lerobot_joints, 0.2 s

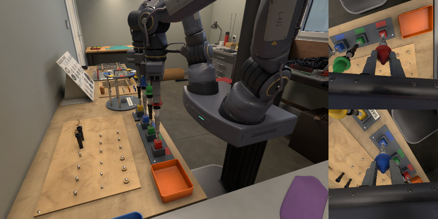R joints -34 20 -11 112 -17 57 156, 376 -104 1004, 0 0 -100, -85 53 0, 24. L joints 1 24 33 111 -34 64 -152, 378 95 1004, 0 0 -100, 38 93 0, 24. Torso joints 525. Base. Camera 531 612 1230, -29 -84 -45, -94 33 0
{"right_j1.pos": -33.6, "right_j2.pos": 20.0, "right_j3.pos": -11.1, "right_j4.pos": 112.4, "right_j5.pos": -17.2, "right_j6.pos": 57.2, "right_j7.pos": 155.6, "right_grip.pos": 22, "left_j1.pos": 1.1, "left_j2.pos": 24.1, "left_j3.pos": 33.2, "left_j4.pos": 111.4, "left_j5.pos": -34.0, "left_j6.pos": 64.1, "left_j7.pos": -151.6, "left_grip.pos": 22, "t1.pos": 525.5, "forward.pos": 0.0, "left.pos": 0.0, "turn_left.pos": 0.0}

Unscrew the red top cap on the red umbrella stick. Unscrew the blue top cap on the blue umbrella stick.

{"right_j1.pos": -30.5, "right_j2.pos": 19.9, "right_j3.pos": -7.5, "right_j4.pos": 112.4, "right_j5.pos": -18.6, "right_j6.pos": 57.6, "right_j7.pos": 136.8, "right_grip.pos": 16, "left_j1.pos": -1.9, "left_j2.pos": 23.3, "left_j3.pos": 29.3, "left_j4.pos": 111.3, "left_j5.pos": -32.2, "left_j6.pos": 63.4, "left_j7.pos": -133.3, "left_grip.pos": 16, "t1.pos": 525.4, "forward.pos": 0.1, "left.pos": 0.0, "turn_left.pos": 0.0}
